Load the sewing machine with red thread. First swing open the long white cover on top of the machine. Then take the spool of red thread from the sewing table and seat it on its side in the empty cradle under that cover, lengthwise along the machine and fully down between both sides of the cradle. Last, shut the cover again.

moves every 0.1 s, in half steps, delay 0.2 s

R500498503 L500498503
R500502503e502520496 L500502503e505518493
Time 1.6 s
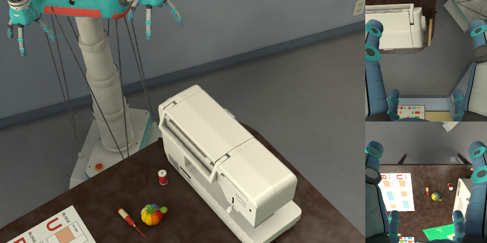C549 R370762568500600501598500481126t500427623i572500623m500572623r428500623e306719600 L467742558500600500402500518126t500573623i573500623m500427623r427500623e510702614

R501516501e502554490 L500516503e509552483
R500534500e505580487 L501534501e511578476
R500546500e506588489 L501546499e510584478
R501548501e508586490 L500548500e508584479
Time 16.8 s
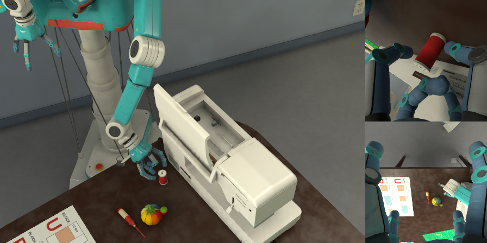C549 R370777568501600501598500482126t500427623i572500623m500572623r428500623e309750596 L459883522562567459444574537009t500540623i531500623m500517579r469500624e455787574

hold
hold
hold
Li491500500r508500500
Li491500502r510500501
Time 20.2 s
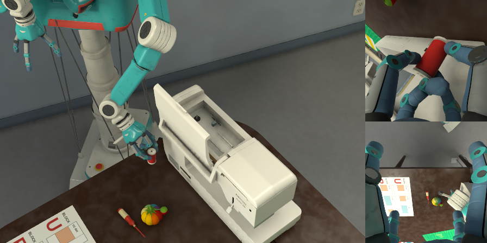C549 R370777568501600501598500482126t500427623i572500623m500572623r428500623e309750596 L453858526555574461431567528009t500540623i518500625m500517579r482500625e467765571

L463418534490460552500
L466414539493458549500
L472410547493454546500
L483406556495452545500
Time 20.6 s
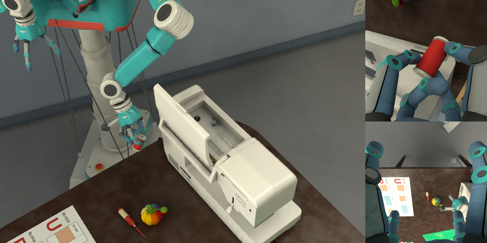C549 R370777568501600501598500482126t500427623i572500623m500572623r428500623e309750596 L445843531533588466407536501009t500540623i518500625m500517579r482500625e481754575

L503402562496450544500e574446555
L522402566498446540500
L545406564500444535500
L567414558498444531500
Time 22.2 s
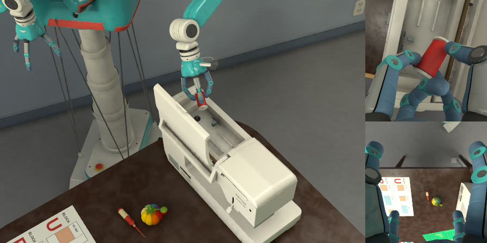C549 R370777568501600501598500482126t500427623i572500623m500572623r428500623e309750596 L499805537521587456515453413009t500540623i518500625m500517579r482500625e523738620

L512530462475468499500
L507518478483478499500
L505506490492488500500
hold
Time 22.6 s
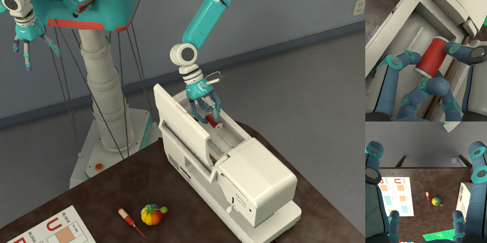C549 R370777568501600501598500482126t500427623i572500623m500572623r428500623e309750596 L505813524537576447541436435009t500540623i518500625m500517579r482500625e519742609

L499496501497500500500
hold
hold
L507516496
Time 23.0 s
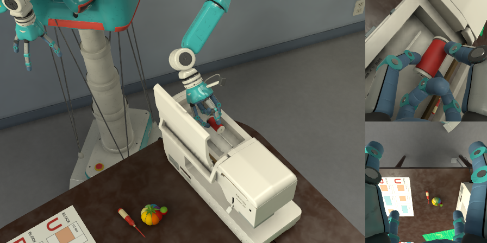C549 R370777568501600501598500482126t500427623i572500623m500572623r428500623e309750596 L506814522540574446544433441009t500540623i518500625m500517579r482500625e518744607

L515534492
L518544490
L515546489
L510540493
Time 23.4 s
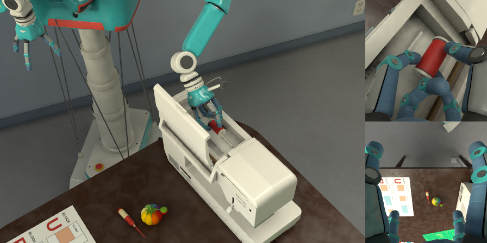C549 R370777568501600501598500482126t500427623i572500623m500572623r428500623e309750596 L507818521540574446544433441009t500540623i518500625m500517579r482500625e518745606

L506528497
L501520501
L500516503
L500508503
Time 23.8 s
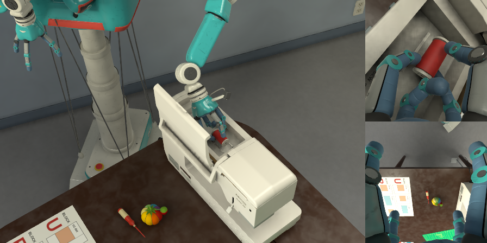C549 R370777568501600501598500482126t500427623i572500623m500572623r428500623e309750596 L509827519540574446544433441009t500540623i518500625m500517579r482500625e516750602

L500502503500498500500i496500498r505500498
Li493500497r508500497
Li491500496r511500495
Li504500498r497500499
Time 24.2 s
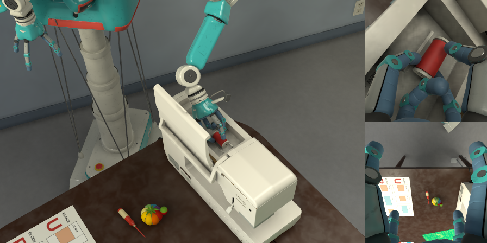C549 R370777568501600501598500482126t500427623i572500623m500572623r428500623e309750596 L509829519541574446544432441009t500540623i518500624m500517579r481500625e516751602

Li508500499r492500499
Li508500499r492500499
Li511500500r490500500
Li509500501r486500501
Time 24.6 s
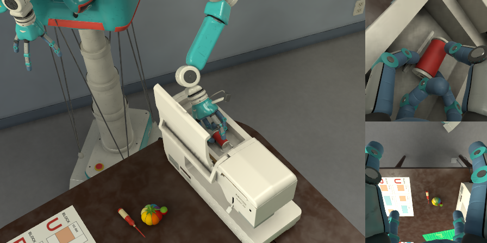C549 R370777568501600501598500482126t500427623i572500623m500572623r428500623e309750596 L510830519541574446544432441009t500540623i524500623m500517579r478500623e516751602

Li504500502r489500502
Li503500503r494500503
Li501500503r498500503
Lr502500503
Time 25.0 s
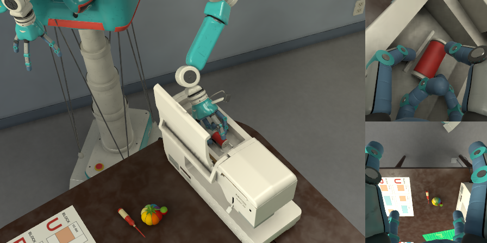C549 R370777568501600501598500482126t500427623i572500623m500572623r428500623e309750596 L509830519541574446544432441009t500540623i527500624m500517579r471500624e516751602

Lr505500502
Li499500500r504500500
Li499500498r501500497
Lr497500498
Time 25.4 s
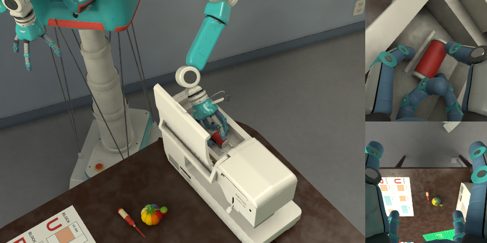C549 R370777568501600501598500482126t500427623i572500623m500572623r428500623e309750596 L510830519541574446544433441009t500540623i528500626m500517579r471500627e516751602

L501494501i500500498r496500498
L501480501r498500498e499486501
L500464503i502500499
L495448507i501500499
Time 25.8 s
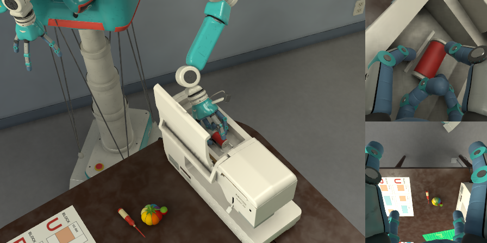C549 R370777568501600501598500482126t500427623i572500623m500572623r428500623e309750596 L510830519541574446544433441009t500540623i527500624m500517579r470500625e516751602

L492442512
L491448514
L492458512
L495476510
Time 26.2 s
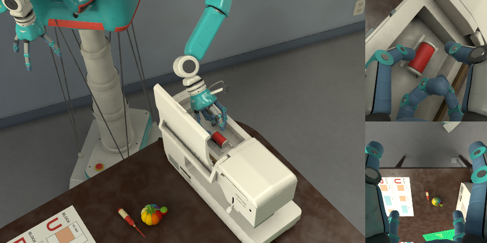C549 R370777568501600501598500482126t500427623i572500623m500572623r428500623e309750596 L508819521541574446544432441009t500540623i528500623m500517579r471500623e517746605

hold
hold
hold
L498476504503500503500t500501500i513500500m500476533r489500500
L495450510507500505500t500510500i521500500m500440543r480500500
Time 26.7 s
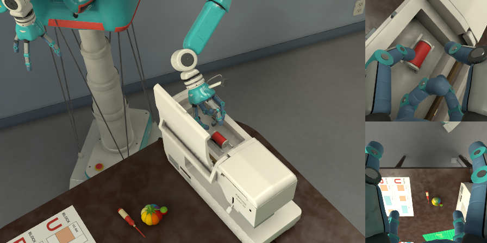C549 R370777568501600501598500482126t500427623i572500623m500572623r428500623e309750596 L507815522541574446544433441009t500540623i528500623m500517579r470500623e518744607

L494420514511500506500t500518500i528500500m500429539r473500500
L491400517515500511500t500520500i525500500m500438519r475500500
L485388516516500512500m500461503
L480386510516500512500
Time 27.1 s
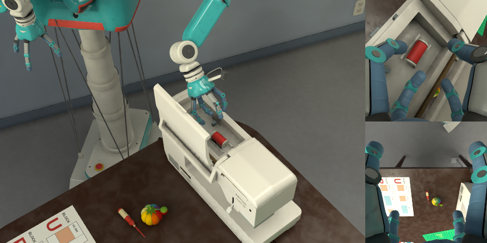C549 R370777568501600501598500482126t500427623i572500623m500572623r428500623e309750596 L507806523538578450546437438058t500548624i545500624m500477620r455500624e519741610

L464400493511500509500m500492499e480472481
L446422473507500505500e465474459
L435454459e456482443
L433484453
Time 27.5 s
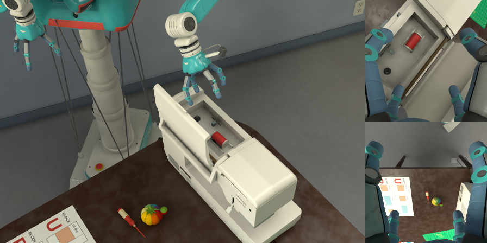C549 R370777568501600501598500482126t500427623i572500623m500572623r428500623e309750596 L501783525531586459552448432109t500561624i561500623m500439623r439500624e518734611

L445516458
L465544473
L490554495499500501500
L514550512
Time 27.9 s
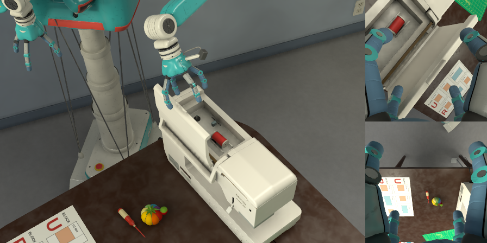C549 R370777568501600501598500482126t500427623i572500623m500572623r428500623e309750596 L487780514531587460552450431110t500561624i561500623m500439623r438500623e507733597

L534526526
L546500536
L560490548
L571494557
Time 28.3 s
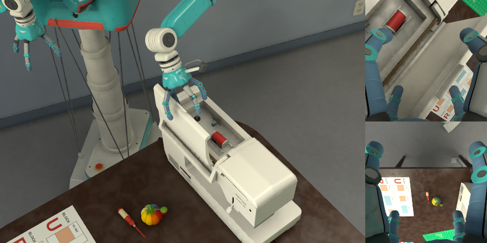C549 R370777568501600501598500482126t500427623i572500623m500572623r428500623e309750596 L489789516530586460552450431110t500561624i561500623m500439623r438500623e510736599

L579506561
L581518562r502500500
L578536559
L570550553
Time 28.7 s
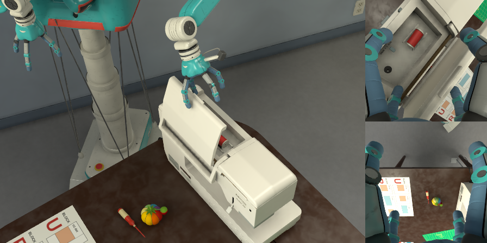C549 R370777568501600501598500482126t500427623i572500623m500572623r428500623e309750596 L506789529530586460552450431110t500561624i561500623m500439623r437500623e522736618

L560560545r502500500
L549568539r501500500
L538566530
L529560523
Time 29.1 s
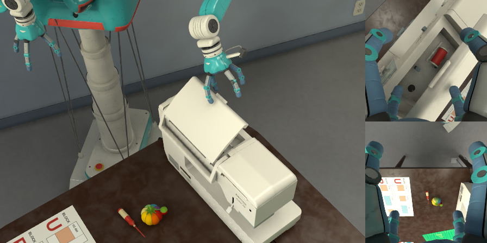C549 R370777568501600501598500482126t500427623i572500623m500572623r428500623e309750596 L519800539530587460552450431110t500562623i561500623m500439623r438500623e525737627

L518546514r499500500
L510532508
L505522506
L504516504
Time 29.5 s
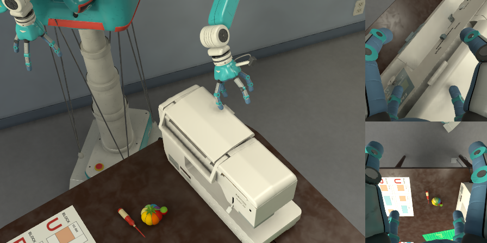C549 R370777568501600501598500482126t500427623i572500623m500572623r428500623e309750596 L526814544530587460552450431110t500562623i561500623m500439623r439500623e527739630

L501508501
L500502503
hold
hold
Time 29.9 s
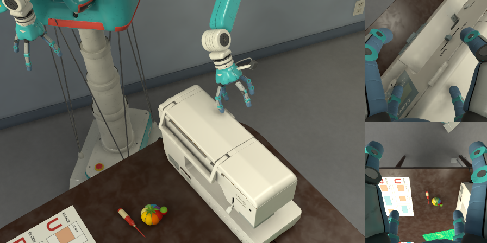C549 R370777568501600501598500482126t500427623i572500623m500572623r428500623e309750596 L527817545530586459552450431110t500562624i561500623m500439623r438500623e527739629

L495484507r501500501
L491464514
L488438519501500499500
L482422525
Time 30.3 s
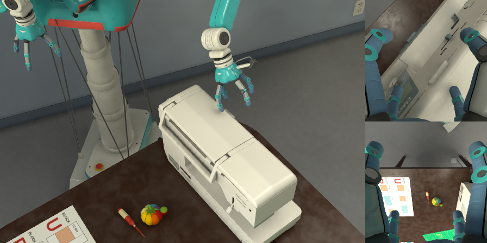C549 R370777568501600501598500482126t500427623i572500623m500572623r428500623e309750596 L526815545530586460552450431110t500562624i561500623m500439623r438500623e527739630

L480418526
L482422525501500499500e504498534
L486438521
L491458514
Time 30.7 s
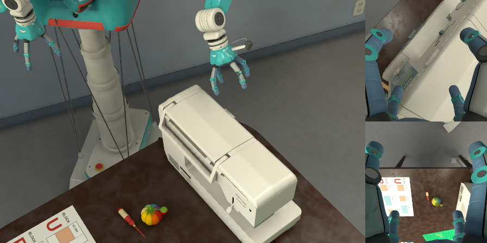C549 R370777568501600501598500482126t500427623i572500623m500572623r428500623e309750596 L522799550531587460552450431110t500562623i561500623m500439623r439500624e527736638

L497478508
L500492503
hold
hold
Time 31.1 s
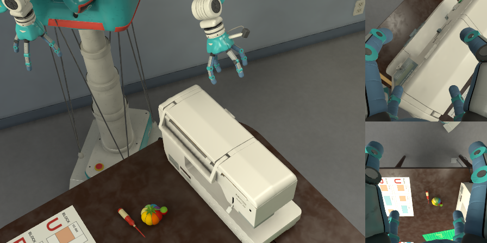C549 R370777568501600501598500482126t500427623i572500623m500572623r428500623e309750596 L521791553531587461552450431110t500562623i561500623m500439623r439500624e528736642

hold
hold
hold
hold
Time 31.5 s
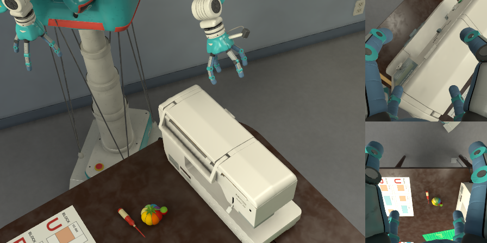C549 R370777568501600501598500482126t500427623i572500623m500572623r428500623e309750596 L521792553531587461552450431110t500562623i561500623m500439623r439500624e528736641

hold
hold
hold
hold
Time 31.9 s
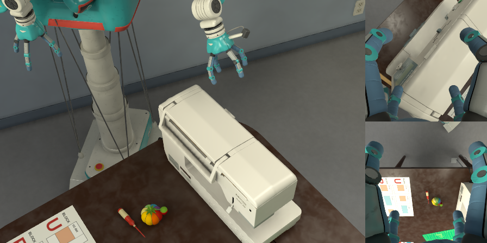C549 R370777568501600501598500482126t500427623i572500623m500572623r428500623e309750596 L521792553531587461552450431110t500562623i561500623m500439623r439500624e528736641

done
